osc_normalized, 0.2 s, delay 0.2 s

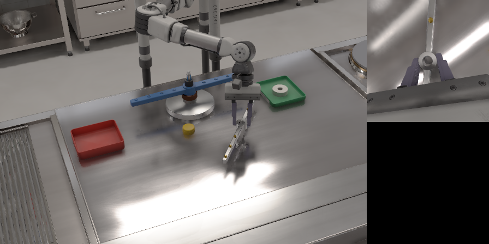R 891 107 49, 41 -10 -91, -20 -98 1, 35. Camera 2325 -223 1152, -80 8 -60, 13 99 -4

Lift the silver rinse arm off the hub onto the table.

[0.001, 0.002, -0.040, 0.000, 0.000, 0.000, 0.59]
